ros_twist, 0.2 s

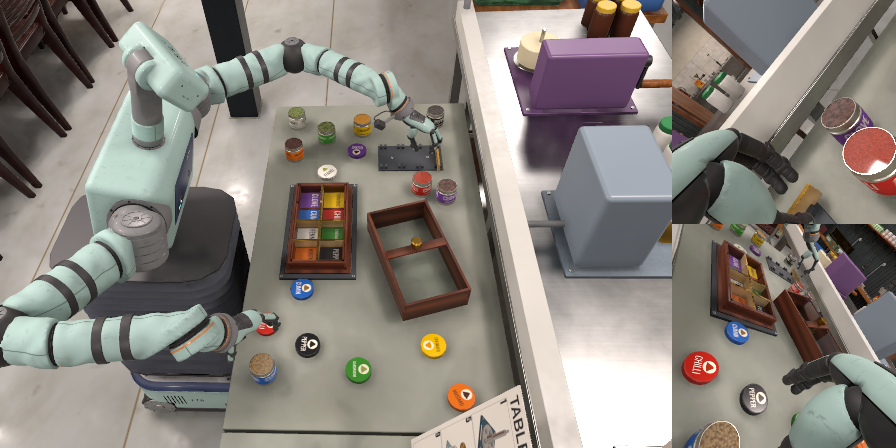R 350 -400 953, 0 0 -100, 70 71 0, 81, tips 13 -10 103, 20 89 104, 6 90 105. L 717 202 888, 10 -3 -99, -97 21 -10, 27, tips 13 -20 104, 20 -59 105, 5 -59 105. Base. Camera 574 -879 1873, -6 64 -77, 100 4 -5

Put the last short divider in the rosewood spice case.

right_twist: {linear: {x: 0.000, y: 0.000, z: 0.000}, angular: {x: 0.00, y: 0.00, z: 0.00}}
right_gripper: {position: 0.081}
right_thumb: {thumb_x: 0.000, thumb_y: 0.000, thumb_z: 0.000}
right_index: {index_x: 0.000, index_y: 0.000, index_z: 0.000}
right_middle: {middle_x: 0.000, middle_y: 0.000, middle_z: 0.000}
left_twist: {linear: {x: 0.148, y: 0.104, z: -0.075}, angular: {x: 0.02, y: 0.00, z: 0.68}}
left_gripper: {position: 0.027}
left_thumb: {thumb_x: 0.000, thumb_y: 0.000, thumb_z: 0.000}
left_index: {index_x: 0.000, index_y: 0.000, index_z: 0.000}
left_middle: {middle_x: 0.000, middle_y: 0.000, middle_z: 0.000}
cmd_vel: {linear: {x: 0.000, y: 0.000}, angular: {z: 0.00}}
